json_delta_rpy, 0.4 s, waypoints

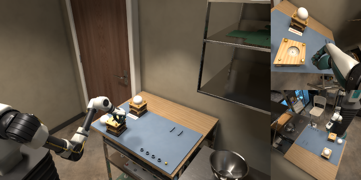R 538 -328 152, 0 0 -100, 78 -62 0, 0, tips 15 42 123, 23 50 126, 7 51 124, -10 42 58, -22 41 53. Base. Camera -408 -855 983, 81 34 -48, 37 -93 -5

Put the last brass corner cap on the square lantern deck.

{"arm": {"position": {"x": -49.4, "y": -139.7, "z": -25.0}, "rotation": {"roll": -0.1, "pitch": 0.5, "yaw": -20.9}, "grip": 0.23, "thumb": {"thumb_x": 0.0, "thumb_y": -14.0, "thumb_z": 1.0}, "index": {"index_x": 0.4, "index_y": 15.9, "index_z": 0.0}, "middle": {"middle_x": 0.0, "middle_y": 14.0, "middle_z": 1.0}, "ring": {"ring_x": -1.0, "ring_y": -0.5, "ring_z": 5.5}, "little": {"little_x": -0.1, "little_y": -0.5, "little_z": 5.3}}, "base": {"forward": 0.0, "left": -0.1, "turn_left": 0.0}}
